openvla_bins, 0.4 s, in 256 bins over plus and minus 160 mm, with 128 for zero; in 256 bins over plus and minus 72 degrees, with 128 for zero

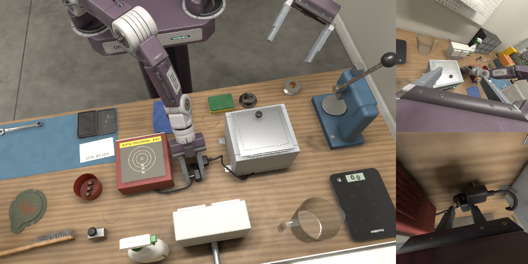R -11 150 1027, 20 89 41, 97 -25 7, 42. L 250 -227 811, -46 86 22, -89 -45 -12, 110. Camera 1016, -5 -45 -89

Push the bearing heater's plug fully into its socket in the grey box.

128 138 118 128 133 138 86 128 128 128 128 128 128 255
